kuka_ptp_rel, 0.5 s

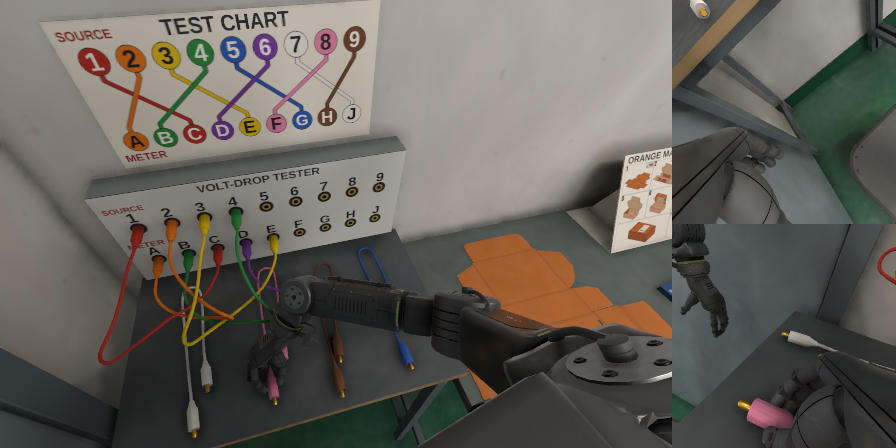R joints 31 23 -62 76 85 -64 -43, 366 -7 878, -45 7 -89, 15 99 0, 16, tips 13 25 104, 19 54 105, 5 54 105, -8 34 52, -17 33 47. L joints -52 5 0 114 0 -46 0, 123 223 792, -34 6 -94, -94 4 34, 81, tips 13 10 103, 18 -89 104, 3 -90 105, -11 -90 102, -24 -88 86. Torso joints 904. Base. Head -26 47. Camera 123 -34 1574, 61 -30 -73, -43 -90 0

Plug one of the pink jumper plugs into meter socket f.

R: PTP_REL {A1 0.90, A2 2.16, A3 0.53, A4 6.05, A5 -0.54, A6 -1.59, A7 4.88}
R: GRIP(0.0)
R: SET_thumb({thumb_x 0.5, thumb_y 4.5, thumb_z -1.8})
R: SET_index({index_x 0.4, index_y -2.4, index_z -0.2})
R: SET_middle({middle_x -0.7, middle_y -3.2, middle_z -1.5})
R: SET_ring({ring_x 0.2, ring_y -0.2, ring_z -2.2})
R: SET_little({little_x -0.9, little_y 1.1, little_z -2.8})
